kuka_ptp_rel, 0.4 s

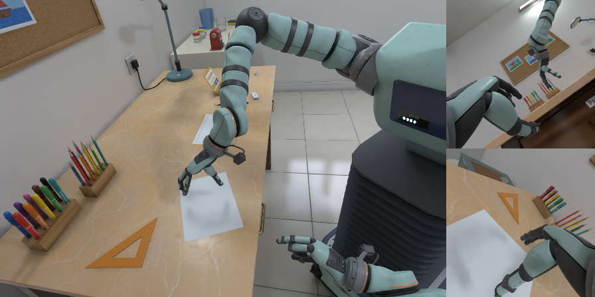R joints -53 145 53 102 78 -56 111, 600 -300 801, 2 0 -100, 93 -37 2, 81, tips 13 -10 103, 18 89 104, 3 90 105. L joints 63 45 -76 102 -80 -35 162, 531 -45 762, 41 -78 -48, -35 35 -87, 35, tips 13 -7 104, 12 -72 105, 5 -37 62. Torso joints 115. Camera 767 166 1294, -37 -70 -61, -83 55 -12

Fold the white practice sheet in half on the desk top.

R: PTP_REL {A1 -3.98, A2 1.79, A3 0.17, A4 -1.11, A5 -3.92, A6 0.99, A7 3.39}
L: PTP_REL {A1 -0.02, A2 -0.05, A3 -0.04, A4 -0.12, A5 -0.12, A6 -0.03, A7 0.16}
L: GRIP(35.3)
